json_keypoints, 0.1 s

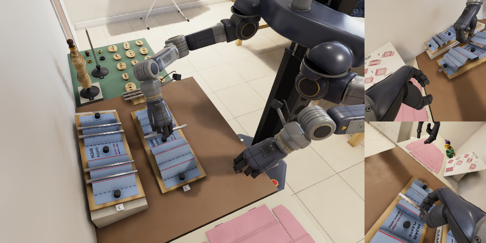R 547 38 115, -1 -6 -100, 0 100 -6, 8, tips 16 37 123, 23 60 125, 6 59 124, -10 43 56, -22 42 51. L 383 312 169, 8 -17 -98, -100 0 -8, 27, tips 15 -26 124, 23 -68 125, 7 -68 125, -10 -40 66, -21 -39 60. Base. Camera 706 585 790, -26 -62 -74, -92 39 -1
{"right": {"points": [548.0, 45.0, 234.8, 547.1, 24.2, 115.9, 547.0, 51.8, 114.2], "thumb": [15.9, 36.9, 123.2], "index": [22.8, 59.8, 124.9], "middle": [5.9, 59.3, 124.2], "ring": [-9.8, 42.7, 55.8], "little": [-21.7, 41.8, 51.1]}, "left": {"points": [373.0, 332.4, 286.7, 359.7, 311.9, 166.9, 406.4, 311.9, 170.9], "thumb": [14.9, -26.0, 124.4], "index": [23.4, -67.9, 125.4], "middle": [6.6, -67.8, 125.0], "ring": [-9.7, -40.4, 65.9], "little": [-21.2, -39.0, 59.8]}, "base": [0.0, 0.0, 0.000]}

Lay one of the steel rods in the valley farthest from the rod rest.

{"right": {"points": [547.0, 86.9, 225.2, 546.8, 74.5, 105.5, 546.8, 94.5, 105.0], "thumb": [16.6, 46.6, 120.0], "index": [22.1, 54.6, 123.3], "middle": [5.5, 55.0, 122.4], "ring": [-10.0, 42.6, 55.7], "little": [-21.2, 41.0, 51.4]}, "left": {"points": [373.0, 332.5, 286.8, 359.6, 311.9, 167.0, 406.5, 311.9, 171.0], "thumb": [15.0, -26.5, 124.4], "middle": [6.6, -67.9, 125.0], "ring": [-9.7, -40.4, 66.0], "little": [-20.6, -38.9, 59.1]}, "base": [-0.1, -0.2, 0.000]}
